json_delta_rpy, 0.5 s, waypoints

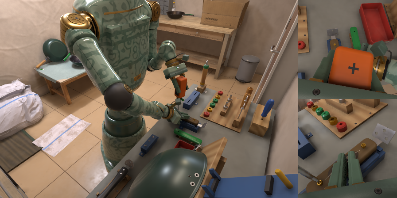R 435 50 68, 47 74 -48, 85 -53 0, 6. L 392 50 226, 61 -22 -76, -35 -94 0, 42. Base. Camera 667 -634 700, -46 66 -60, 82 57 0

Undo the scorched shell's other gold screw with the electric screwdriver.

{"right": {"position": {"x": 0.0, "y": -0.6, "z": -2.5}, "rotation": {"roll": -0.3, "pitch": 0.2, "yaw": 0.0}, "grip": 0.07}, "left": {"position": {"x": 0.1, "y": 0.4, "z": -15.3}, "rotation": {"roll": 0.0, "pitch": 0.1, "yaw": 0.0}, "grip": 0.29}, "base": {"forward": 0.0, "left": 0.1, "turn_left": 0.0}}
